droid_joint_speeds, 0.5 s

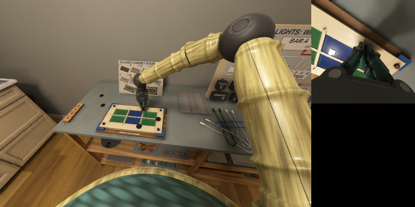R joints 121 -10 54 90 -53 -55 52, 627 292 62, 0 0 -100, 45 -89 0, 7. Torso joints 625. Base. Camera 129 26 619, 69 23 -68, 32 -95 0

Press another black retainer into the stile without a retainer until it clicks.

[-0.01, -0.01, -0.02, 0.00, -0.01, 0.02, 0.00, 1.00, 0.000, 0.000, 0.000, 0.000]
